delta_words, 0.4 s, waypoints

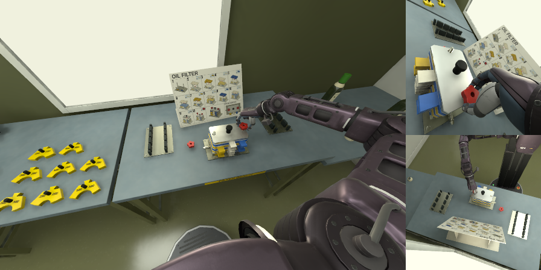R 189 454 435, 0 100 0, -76 0 65, 32, tips 12 16 104, 20 61 105, 5 61 105, -9 36 47, -18 35 43. Base. Head -20 50. Camera 601, 0 77 64, 100 0 0

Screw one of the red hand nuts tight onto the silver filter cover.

R left 1 down 2 near 1 cw 41 close 15t506542480i497478493m499480491r500500500l500500500 B500500500
